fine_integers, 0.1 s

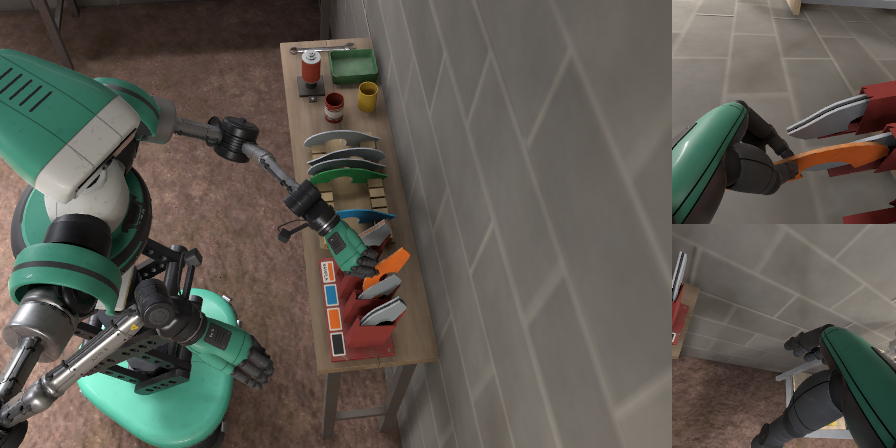R 368 -332 1249, 0 0 -100, 98 -21 0, 96, tips 15 -12 123, 21 106 124, 4 106 125, -13 107 122, -28 104 102. L 618 -48 1078, 76 7 -65, -22 96 -16, 0, tips 16 -40 124, 17 -54 126, 6 -45 63, -10 -43 56, -22 -41 51. Base. Camera 524 -739 2384, 0 52 -85, 100 5 4
36827,-33153,124852,24404,19765,19,9600,1496,-1203,12307,2111,10564,12424,394,10633,12532,-1255,10668,12163,-2816,10436,10223,61780,-4847,107831,-3379,22497,-589,0,1586,-3986,12438,1692,-5445,12552,634,-4458,6295,-976,-4274,5571,-2217,-4146,5058,0,0,0

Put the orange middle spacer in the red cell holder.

36811,-33150,124857,24404,19765,20,9600,1492,-1200,12307,2112,10562,12425,393,10631,12533,-1256,10666,12164,-2816,10434,10224,61619,-4994,106591,-3247,22567,-515,31,1782,-4972,12127,1848,-4463,12252,631,-4455,6279,-989,-4204,5617,-2190,-4147,5051,1,-5,-1
